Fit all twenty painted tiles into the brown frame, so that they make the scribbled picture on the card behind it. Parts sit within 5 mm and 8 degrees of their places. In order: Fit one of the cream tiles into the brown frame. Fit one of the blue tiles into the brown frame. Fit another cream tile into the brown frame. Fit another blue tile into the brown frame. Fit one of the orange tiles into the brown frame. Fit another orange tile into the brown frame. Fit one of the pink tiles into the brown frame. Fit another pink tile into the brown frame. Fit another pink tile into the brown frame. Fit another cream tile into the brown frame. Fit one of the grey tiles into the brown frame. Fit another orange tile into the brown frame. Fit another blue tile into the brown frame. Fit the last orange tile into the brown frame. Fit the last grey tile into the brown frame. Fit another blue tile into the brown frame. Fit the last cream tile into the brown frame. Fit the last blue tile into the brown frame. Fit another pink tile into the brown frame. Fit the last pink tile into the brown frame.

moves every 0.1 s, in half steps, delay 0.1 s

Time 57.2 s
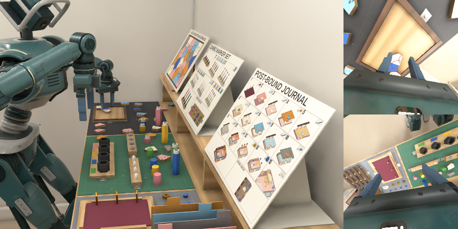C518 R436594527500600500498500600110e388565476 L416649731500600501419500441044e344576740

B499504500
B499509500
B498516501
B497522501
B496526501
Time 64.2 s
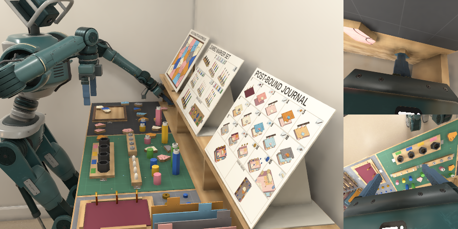C518 R430594565500600500498500600110e383565514 L500657782570570512483500599000e398578772

L492504497
L492504497
L494504497
L494504497
L494504497
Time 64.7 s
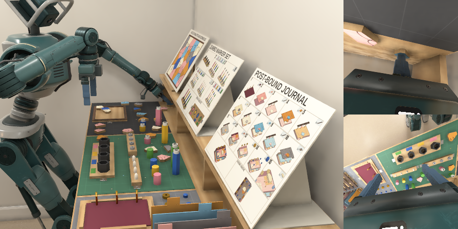C518 R430594565500600500498500600110e383565514 L499657782570570512483500599000e397578773

L494504497
L492504497
L492504497
L494504497
L494504497
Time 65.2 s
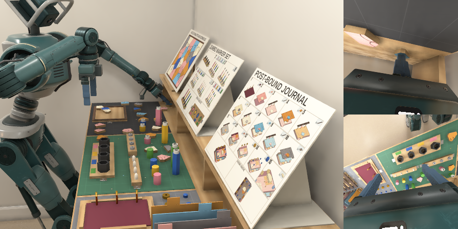C518 R430594565500600500498500600110e383565514 L497657781570570512483500599000e395578774

L494504497
L494504497
L494504497
L494504497
L494504497
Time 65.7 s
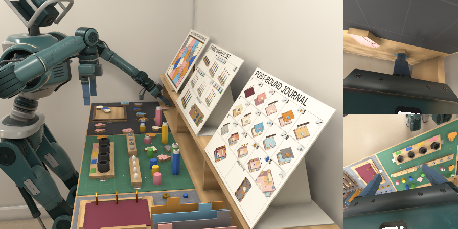C518 R430594565500600500498500600110e383565514 L496657780570570512483500599000e394578774

L493504495
hold
L494504497500500502500
L494504497
L494504497
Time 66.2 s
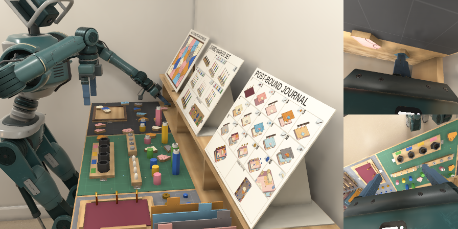C518 R430594565500600500498500600110e383565514 L495657780570570512483500599000e393578775

L494504497
L492504497
L492504497
L494504497
L494504497
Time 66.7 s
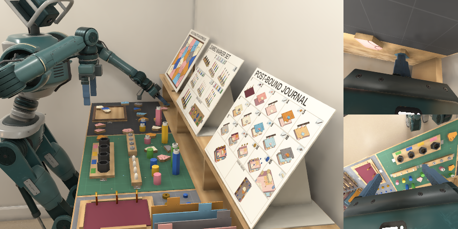C518 R430594565500600500498500600110e383565514 L494657779570571512483500599000e392578775

L494504497
L494504497
L494504497
L494504497
L495504495
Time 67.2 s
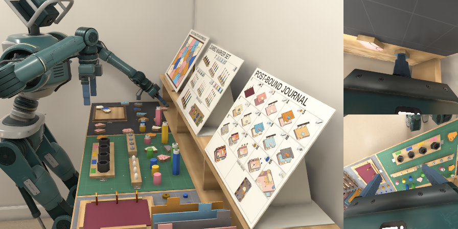C518 R430594565500600500498500600110e383565514 L492657778570571512483500598000e391579776

L495504495
L494504497
L494502497
L494498499
L492492499
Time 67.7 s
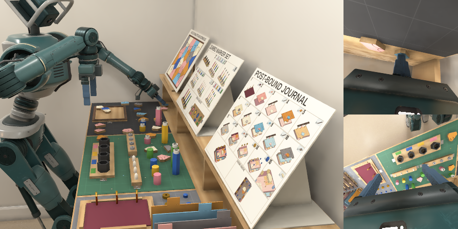C518 R430594565500600500498500600110e383565514 L491657778570571512483500599000e390579776

L488488497
L484486496
L480484498
L478484497
L486490498
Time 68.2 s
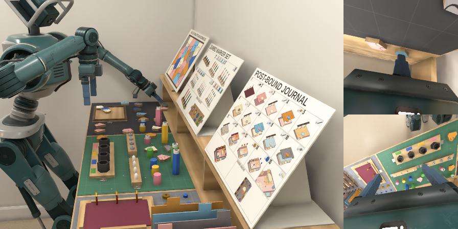C518 R430594565500600500498500600110e383565514 L487654777569571512483500599000e385577778

L496498500
hold
hold
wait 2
L502500500500496500540
L502500498500490500540
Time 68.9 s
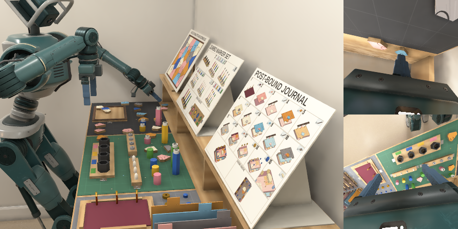C518 R430594565500600500498500600110e383565514 L485653777569571512483500599000e383577779

L504502499500480500540
L508500499500470498536
L510500499500464498500
L512500499500462498500
L510500499502462498500
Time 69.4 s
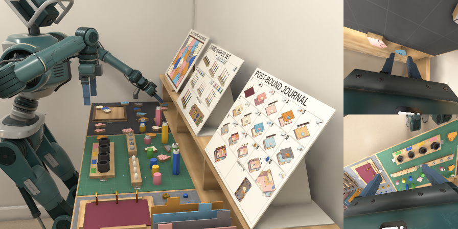C518 R430594565500600500498500600110e383565514 L487653776566571527462500592038e387579777

L508500499502464498500
L508504497500464500500e543506479
L506506499500466500500
L504504499502478500500
L502504500502488500500
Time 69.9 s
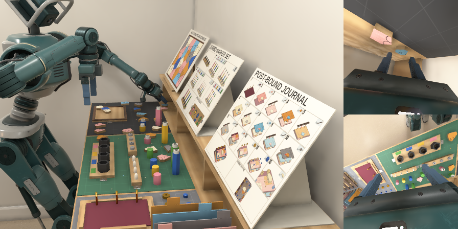C518 R430594565500600500498500600110e382564514 L490654776553570548433500574047e398581772

L502502500500494500500
hold
hold
hold
L507510507
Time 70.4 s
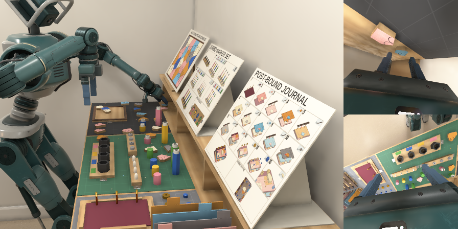C518 R430594565500600500498500600110e382564514 L490654776550570552428500570047e400582771

L514518514500500498500
L516518514
L515512512
L509508509
L507506507
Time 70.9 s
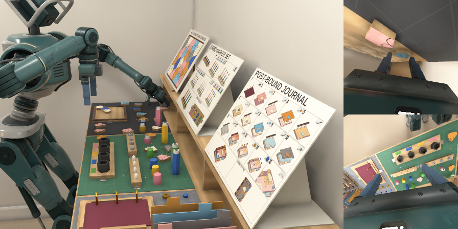C518 R430594565500600500498500600110e382564514 L493658779551569552428501570047e402584769

L503504504
L502502502
hold
hold
L500500500500500500493
hold
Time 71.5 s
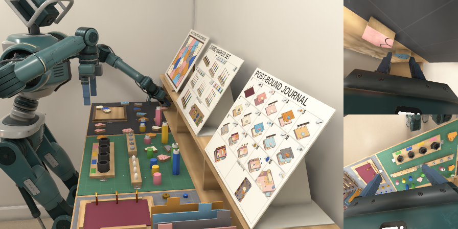C518 R430594565500600500498500600110e382564514 L494659780551569552428501570047e403585769

L500500500500500500493
L500500500500500500493
hold
L500500500500500500493
hold
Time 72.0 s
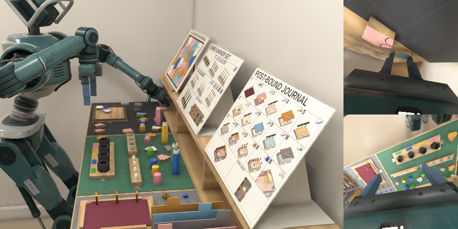C518 R430594565500600500498500600110e382564514 L494659780551569552428500570035e403585769

L500500500500500500493
L500500498500500500504
L498496498
L495490495
L489486491
L486486486
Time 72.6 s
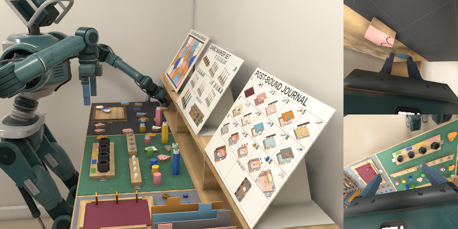C518 R430594565500600500498500600110e382564514 L493657779551569552428501570035e402584769

L484488484
L486490486
L493494493
hold
hold
